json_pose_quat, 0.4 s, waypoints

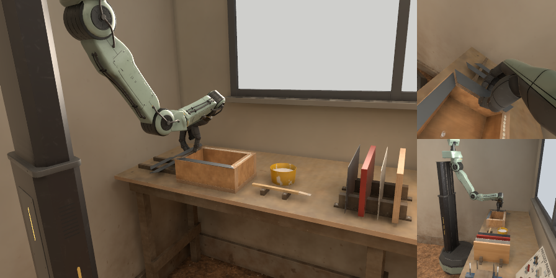R 570 175 132, -6 1 -100, -26 97 2, 26, tips 20 34 149, 30 79 150, 8 79 150, -14 52 67. Base. Camera -380 -963 580, 66 70 -27, 72 -69 -6
{"arm": {"position": [0.570, 0.175, 0.132], "rotation": [0.028, 0.130, -0.991, -0.008], "gripper": 0.026, "thumb": [0.020, 0.034, 0.149], "index": [0.030, 0.079, 0.150], "middle": [0.008, 0.079, 0.150], "ring": [-0.014, 0.052, 0.067]}, "base": [0.000, 0.000, 0.000]}

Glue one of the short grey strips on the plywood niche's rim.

{"arm": {"position": [0.570, 0.174, 0.121], "gripper": 0.011, "thumb": [0.021, 0.043, 0.147], "index": [0.030, 0.074, 0.149], "middle": [0.008, 0.073, 0.148]}}
